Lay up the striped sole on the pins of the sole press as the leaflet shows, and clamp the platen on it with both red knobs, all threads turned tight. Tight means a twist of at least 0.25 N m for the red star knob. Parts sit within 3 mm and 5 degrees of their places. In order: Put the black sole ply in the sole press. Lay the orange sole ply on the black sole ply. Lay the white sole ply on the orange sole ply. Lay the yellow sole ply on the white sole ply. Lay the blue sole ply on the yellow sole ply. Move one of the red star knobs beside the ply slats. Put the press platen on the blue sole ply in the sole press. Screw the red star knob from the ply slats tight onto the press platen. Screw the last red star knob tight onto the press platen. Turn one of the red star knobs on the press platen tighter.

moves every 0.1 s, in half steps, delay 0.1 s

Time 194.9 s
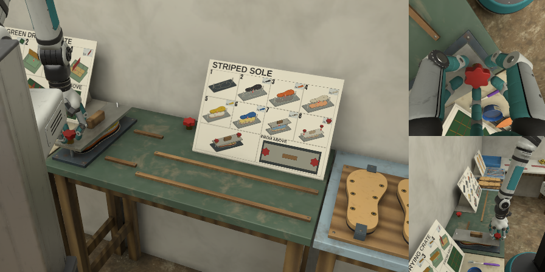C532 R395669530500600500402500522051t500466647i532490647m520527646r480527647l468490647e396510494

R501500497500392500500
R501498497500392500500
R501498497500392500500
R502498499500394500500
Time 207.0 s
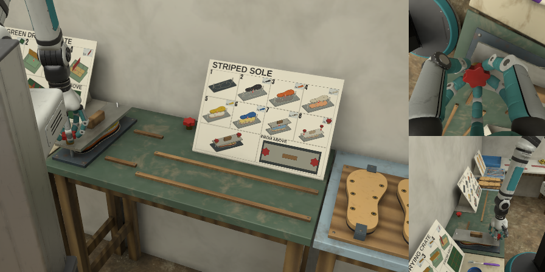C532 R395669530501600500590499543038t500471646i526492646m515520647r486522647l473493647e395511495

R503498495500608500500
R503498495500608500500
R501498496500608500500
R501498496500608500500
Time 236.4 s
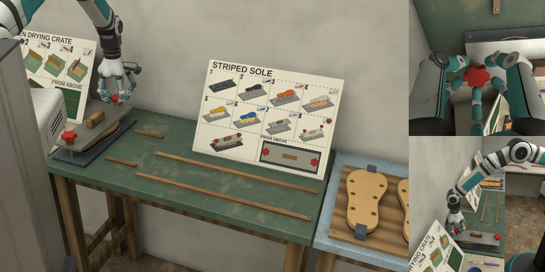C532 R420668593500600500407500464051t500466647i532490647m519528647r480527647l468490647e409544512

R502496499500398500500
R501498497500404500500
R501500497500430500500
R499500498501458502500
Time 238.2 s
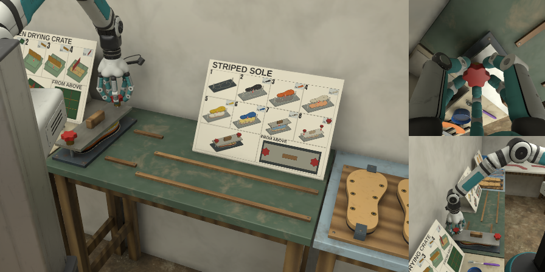C532 R420669593500600500442500419040t500470647i528490647m516522647r484522648l473492647e409544512

R501498497500600500500t500513495i485506493m492490494r506491494l515504493
R501498497500602500500i486505494r507490494
R501498497500602500500
R501498497500602500500i486503495m494489495l514503494
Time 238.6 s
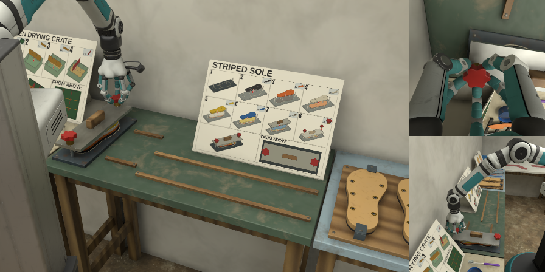C532 R420669593500600500402500480039t500472647i527492647m515522647r484522646l474492647e409544512

R501498497500602500500
R501496497500602500500
R501498497500602500500
R501498497500602500500
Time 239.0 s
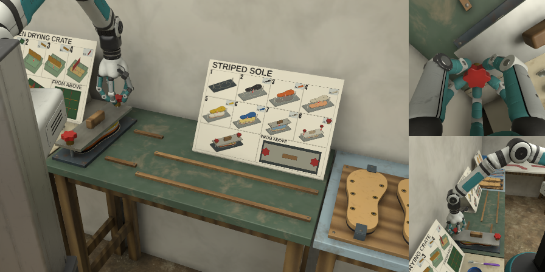C532 R420669593500600500415500553039t500472647i527492647m515522647r484522646l474493647e409544512

R501498497500602500500
R501498497500604500500
R501498497500604500500
R501498496502602499500
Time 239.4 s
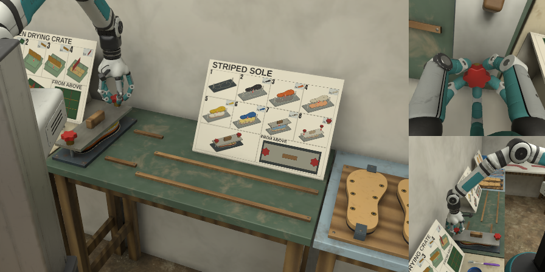C532 R420669593500600500476500597039t500472647i527492647m516522647r485522646l474493647e409544512

R501498496502602499500
R501498497500602500500
R501498497500602500500
R501498496500602500500t500510496i486502494m493488494r505489495l514501494
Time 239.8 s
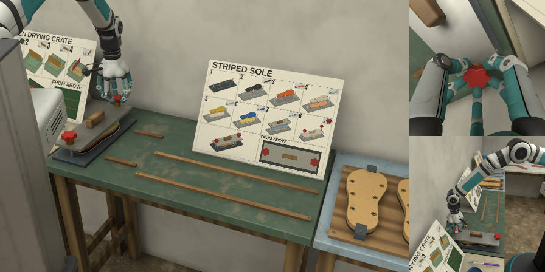C532 R420669593500600500549500587039t500472647i527492647m516522647r485522646l474493647e409544512

R501498496500602500500
R501498496500598500500
R501498496500572500500
R501498496500542500500
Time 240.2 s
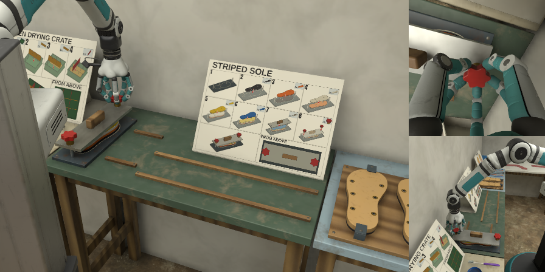C532 R420669593500600500593500538039t500472647i527492647m516522647r485522646l474492647e409544512

R501498496500518500500
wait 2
Rt500508497i489502495m495491495r504492496l510501496
R501498496500498500500t500503499i496501499m498497499r501497499l504500499
R501498496500496500500t500499500i501500500m500501500r500501500l499500500
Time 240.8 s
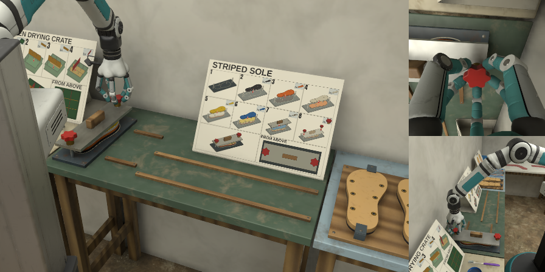C532 R420669593500600501595500530039t500471647i528492647m516522647r485522646l474492647e409544512

R501498496500492500500
R501498497500482500500t500499500m500501500r499501500l499500500
R501498497500470500500i500499500m501500500l499500500
R499498498500442500500t500497500i502498500m502502500r498502500l497499500
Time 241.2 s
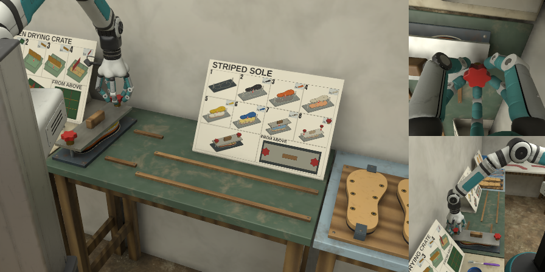C532 R420669593500600501592500539042t500470647i530492648m517524647r484523647l473492647e409544512

R499498498500412500500t500495499i504496499m504504499r497504500l495498500
R499498498499400498500t500497500m504504499r497504500
R501498497499398498500t500499500i502499499l497498500
R501498497500398500500m501501500
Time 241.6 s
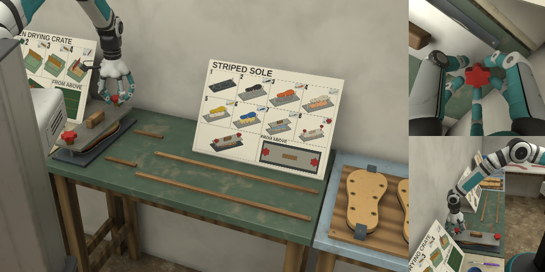C532 R420669593500600500551500586051t500466647i533489647m520528647r481527647l469490647e409544512

R501498497500398500500i499501500
R499498498500398500500i499500500m499499500
R499498498500398500500
R502498499500398500500
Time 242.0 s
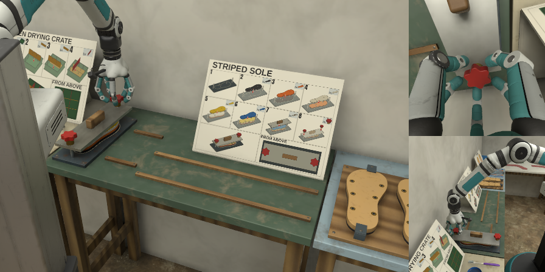C532 R420669592500600500478500597052t500466647i533489647m520528647r481527647l468489647e409544512

R502498499500398500500
R501498497500398500500
R499498498500398500500
R499496498500398500500
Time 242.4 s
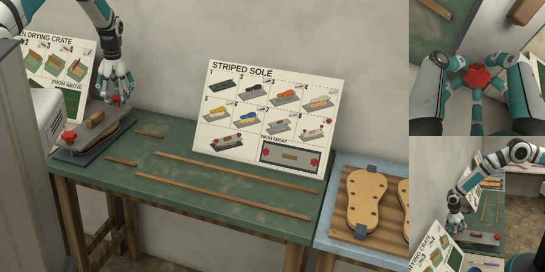C532 R420669593500600500417500555052t500466647i532489646m520528646r480527647l468489647e409544512

R501498497500398500500
R501498497500398500500
R501498497502398499500
R499498498502398499500
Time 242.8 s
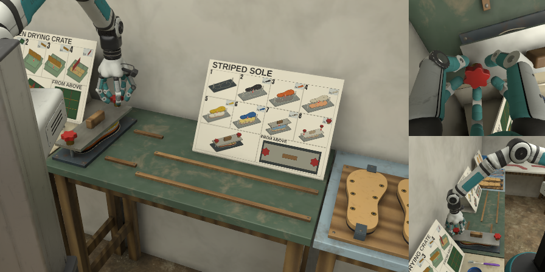C532 R420669593500600500402500482052t500466647i532489646m520528646r480527647l468489647e409544512

R501498497500398500500
R501498497500398500500
R501498497500402500500
R499496498500428500500
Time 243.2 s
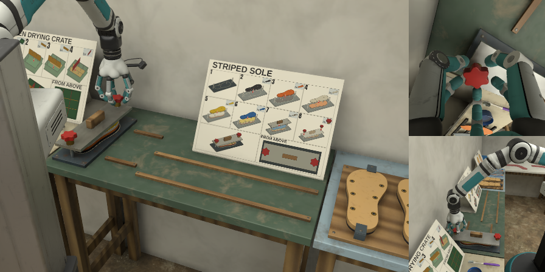C532 R420669592500600500441500419052t500466647i532489646m520528646r480527647l468489647e409544512

R500496500500458500500
R500496500500482500500
hold
hold
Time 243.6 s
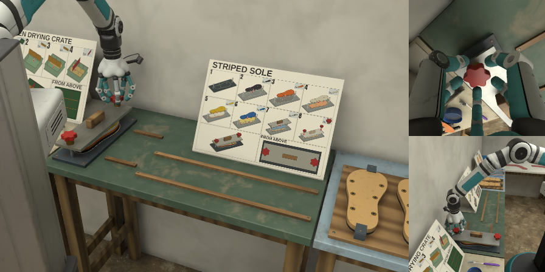C532 R420668593500600500466500406052t500466647i532489646m520528646r480527647l468489647e409544512

Rt500503500i499501500m499499500r501498500l502501500
R501498497502502499500t500506500i496502500m497496500r503496500l505502500
R501498497502504499500t500506500i496502500l505502500
R499498498500508500500t500506500i495501500m497496500r503496500l505502500
R499498496500516500500t500501499i495501500m497496500r503496500l506502500
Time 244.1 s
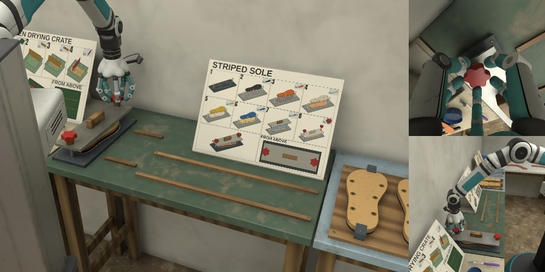C532 R420668593500600501464501407044t500470648i529491647m518524647r483524647l472491647e409544512

R501500496500530500500t500500499i495501500m497496500r503496500l501500499
R501500496500558500500t500505498i499501499m499499499r500498499l503500498
R501500497500586500500t500509497i495503497m497497497r502495497l508502496
R501500497500600500500t500512496i491504495m495493496r505492495l514503495
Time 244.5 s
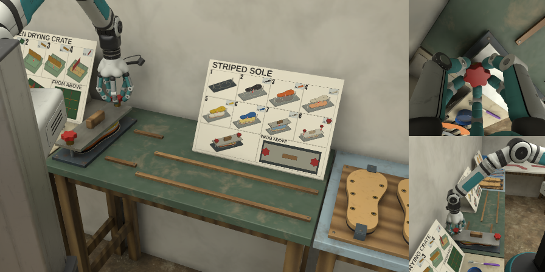C532 R420669593501600500429501430040t500471647i527491646m516522646r484523647l472492647e409544512

R501498497500602500500t500512495i488504495m493491495r507489495l515504494
R501498496500602500500l515503494
R501498496500602500500r506489495
R501498496501602502500t500511496i490503496
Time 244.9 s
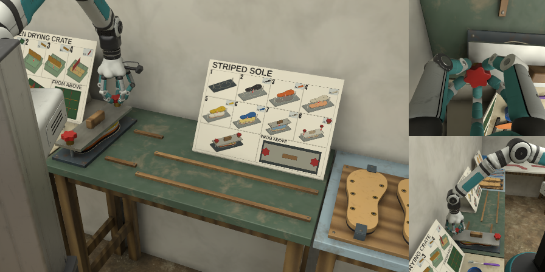C532 R420669593501600500401501489039t500472647i526492646m516522646r485523646l473493647e409544512

R499498498501602502500
R499498498500602500500
R499498498500602500500
R499498498500602500500l515501495
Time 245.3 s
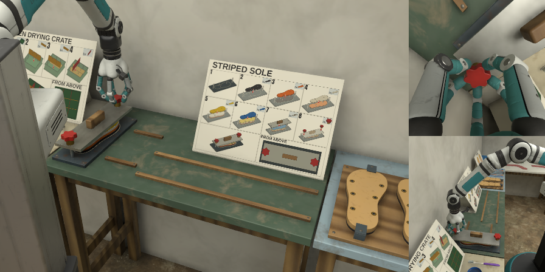C532 R420669593501600500420500560039t500472647i526492646m516522646r485523646l473493647e409544512

R501498497501602502500
R501498497501602502500
R499498498500604500500
R499498498500604500500
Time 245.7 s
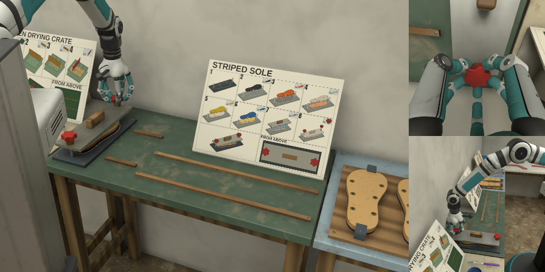C532 R420669593500600500484500599039t500472647i526492646m516522646r485523646l473493647e409544512

R499498498502602499500
R501498497503602501500
R501498497503602501500r505488494l515501493
R499498498500602500500
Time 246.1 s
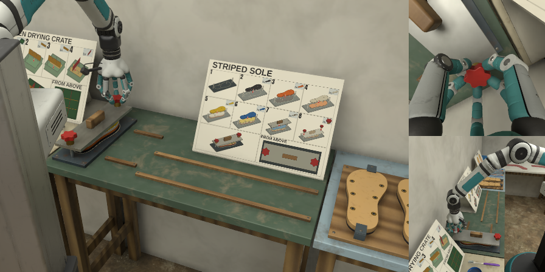C532 R420669593500600500557500582039t500472647i526492646m516522646r485523646l473493647e409544512

R499498498500596500500
R501498497502572499500m493492496
R501498497502542499500
R501498497500518500500
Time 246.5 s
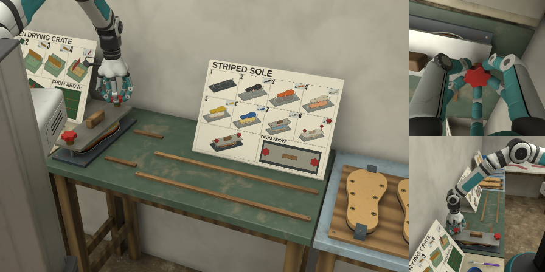C532 R420669593501600500594499533039t500472647i526492646m516522646r485522646l473493647e409544512

R501498497500506500500
hold
hold
Rt500506498i494501498m496496498r503494498l508500497
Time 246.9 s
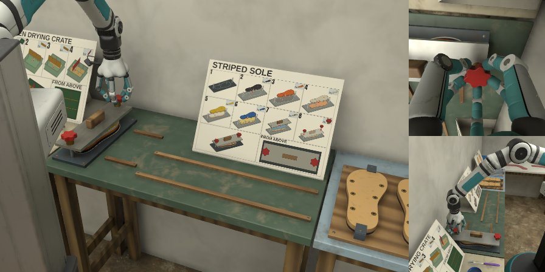C532 R420669593500600500595500530039t500472647i526492646m516522646r485522646l473493647e409544512

R501498497500498500500t500499500i499500500m500499500r500499500l501500500
R501498497500496500500i501500500m500501500r500501500l499500500
R501498497500492500500m501501500r500501500
R499498498500484500500t500500499i501500500r499501500l499500500
R501498497500470500500t500499500m501501500
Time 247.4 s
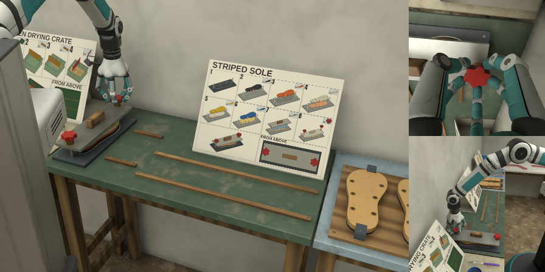C532 R420669593500600500593500537043t500470647i528492647m517524646r484524647l471492647e409544512

R501498497500442500500t500495500i505498500m503503500r497504500l495498500
R501498497500414500500t500494500i506497500m503504500
R499498498500400500500t500496499i506496499r497503500l497498499
R499498498500398500500t500500499i502498500
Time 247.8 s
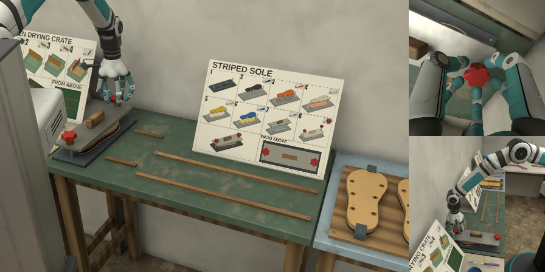C532 R420669593500600500566500575051t500465647i533490647m519526646r481527647l468491647e409544512

R501498497500398500500i499500500
R501498497500398500500
R502498499500398500500
R500498500500398500500
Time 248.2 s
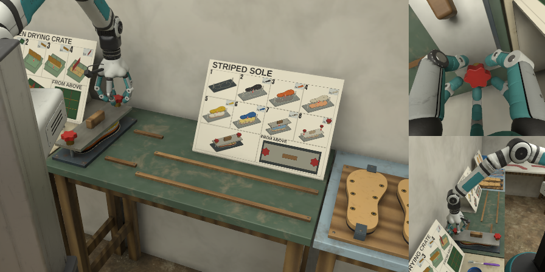C532 R420669593501600500496500600052t500466646i533489646m520528647r480528647l468490646e409544512

R499498498500398500500
R501498497500398500500
R501498497500398500500
R501498497500398500500
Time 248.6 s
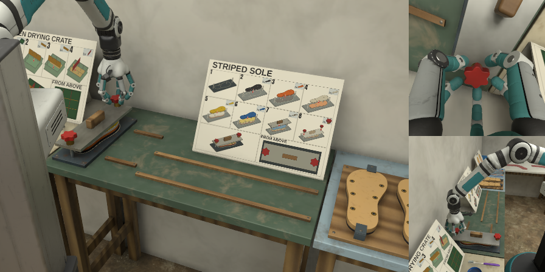C532 R420669593500600500428500569052t500466646i532489646m520528647r480528647l468490646e409544512

R499498498500398500500
R501498497500398500500
R501498497500398500500
R501498497500398500500
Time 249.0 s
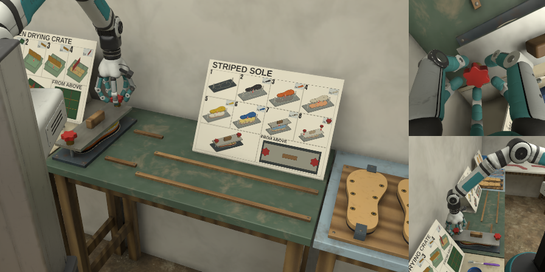C532 R420669593500600500400500500052t500466646i532489646m520528647r480528647l468490646e409544512

R499498498500398500500
R499498498500398500500
R501498497500398500500
R501498497500402500500
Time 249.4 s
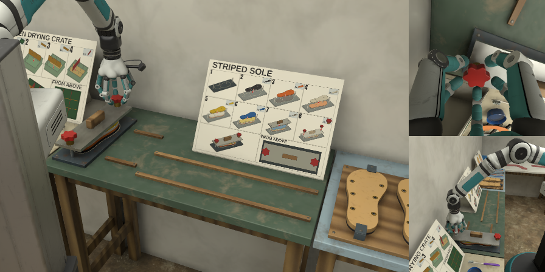C532 R420669593500600500434500425052t500466646i532489646m520528647r480528647l468490646e409544512

R501498497500428500500
R501498497502458499500
R501498497502482499500
hold
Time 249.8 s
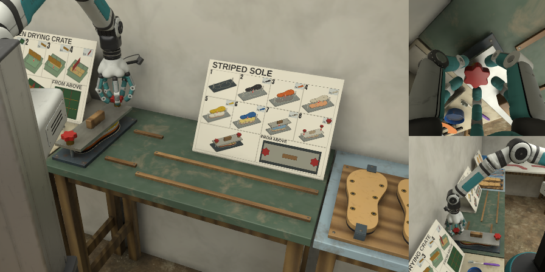C532 R420669593500600500466501406052t500466646i532489646m520528647r480528647l468490646e409544512

hold
Rt500501500i499501500m499499500r501498500l501500500
R499498498500502500500t500505500i496502500m497496500r503495500l504501500
R499498498500504500500
R501498497500508500500t500505500i496501500m497496500r503495500l504501500
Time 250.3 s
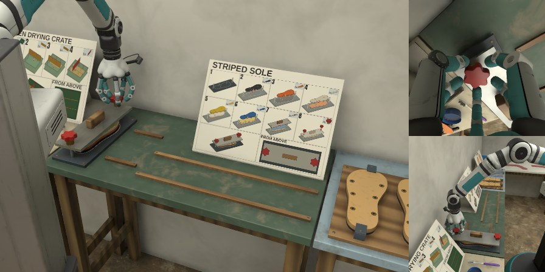C532 R420669593501600500465501406047t500469646i531490646m519526647r482525647l469490646e409544512

R501498497500516500500t500505500i495501500m497496500r504495500l504501500
R501498497500530500500t500499500m497496500r501499499l500499500
R501498497500558500500t500499500i495501500m497496500
R501500497500586500500t500504499i497501499m498497499r503495498l504501499
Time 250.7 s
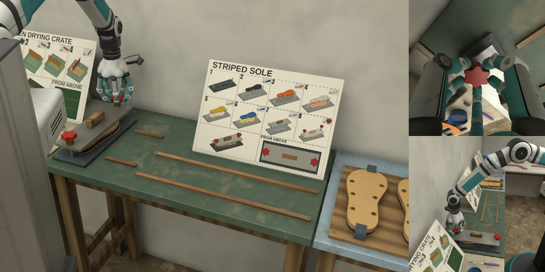C532 R420669593501600500449500414041t500470647i527491647m516522647r484524647l471491647e409544512

R502500499501600502500t500508497i493503496m495494496r506490496l509503496
R500498500503602501500t500511496i489505494m493490494r509486494l514505495
R502498499502602499500m492490493r509486493
R502498499500602500500m492490494
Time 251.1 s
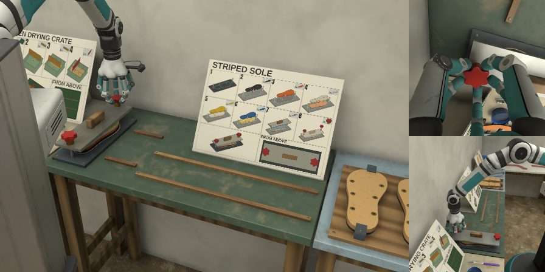C532 R420669593500600501405500470039t500473646i525491646m516521646r485523647l472491646e409544512

R501498497500602500500
R501498497500602500500l512503495
R501498497500602500500m492491495
R501498497500602500500
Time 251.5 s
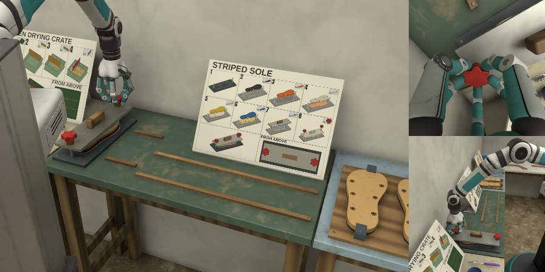C532 R420669593501600500410500544038t500473646i525491646m516521646r485524647l472491646e408544512

R503498497500602500500
R503498497501602502500
R503498497501602502500
R503498497500604500500
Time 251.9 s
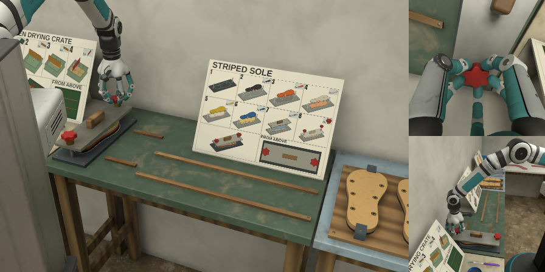C532 R420669593500600501474500597039t500473646i525491646m516521646r485524647l473491646e409544512

R503498495500604500500
R503498495500602500500
R503498495501602502500
R501498496501602502500m491491495r507485493
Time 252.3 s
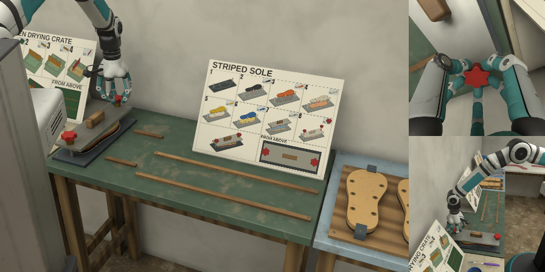C532 R420669593501600500539500592039t500473646i525491646m516521646r485524647l473491646e409544512

R501498496500602500500
R501498496500598500500
R501498496500572500500
R501498496500542500500i490505496l512504495
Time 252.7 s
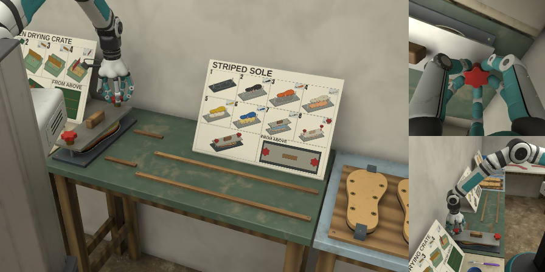C532 R420669593501600500590499543039t500473646i525491646m516521646r485524647l473491646e409544512

R501498496500518500500
hold
hold
Rt500506497i493504496m493493496r506488495l509503496
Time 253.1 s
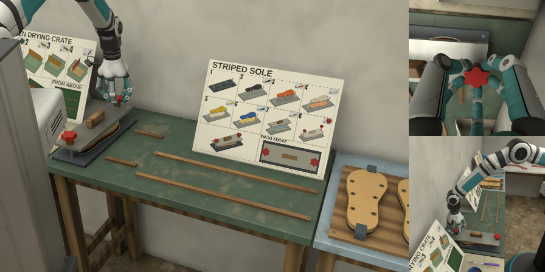C532 R420669593501600500595499531039t500473646i525492646m516521646r485524647l473491646e409544512

R501498496500498500500t500502499i497501499m498498499r502496499l503501499
R501498496500496500500t500499500i501500500m500501500r500501500l499500500
R501498496500492500500
R501498496500482500500t500499500i501500500m500501500r499500500l499500500
R501498496500470500500t500499500r499500500l499500500
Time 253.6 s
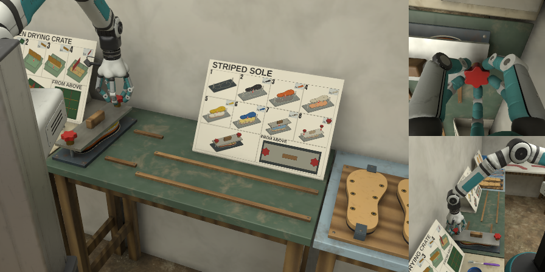C532 R420669593501600500593499537042t500471647i527492647m517523647r484525647l471491647e409544512

R501498497500442500500t500497500i502498500m502502500r498502500l497499500
R499498498500414500500t500495500i505497500m504504500r497504500l496499500
R499498498500400500500t500495500i505497499m503504499r497503499l497499500
R501498497500398500500t500497500
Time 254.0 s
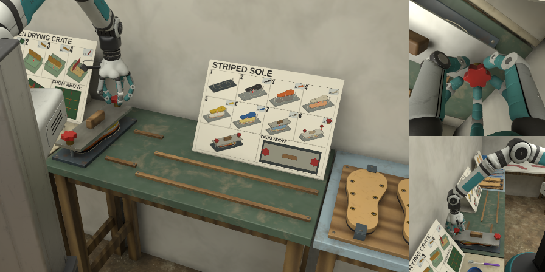C532 R420669593501600500558499581051t500466647i531489647m520526647r482528647l468490647e409544512

R502498499500398500500i501500500m500501500
R502498499500398500500t500501500r499500500
R499498498500398500500
R499498498500398500500
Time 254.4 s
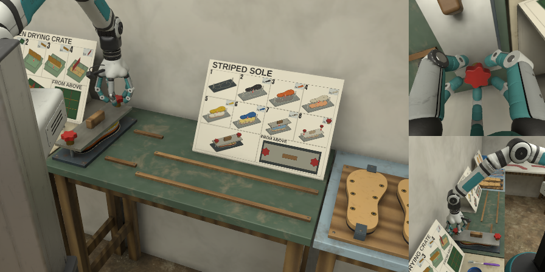C532 R420669593500600501477499597052t500466647i532489646m520528647r480528647l468490647e409544512

R499498498499398498500
R501498497499398498500
R501498497500398500500
R501498497500398500500
